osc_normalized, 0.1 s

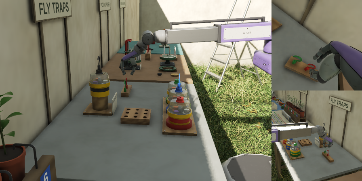R 894 60 126, -1 1 -100, 99 -16 -1, 28, tips 15 26 122, 24 70 123, 6 69 123, -9 31 78, -18 32 71. Base. Camera 766 1631 521, 5 -95 -30, -100 -5 0

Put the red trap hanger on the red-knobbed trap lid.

[0.011, -0.014, -0.021, 0.000, 0.000, 0.000, 0.38, 0.000, 0.000, 0.000, 0.000, 0.000, 0.000, 0.000, 0.000, 0.000, 0.000, 0.000, 0.000, 0.000, 0.000, 0.000, 0.000, 0.000, 0.000]
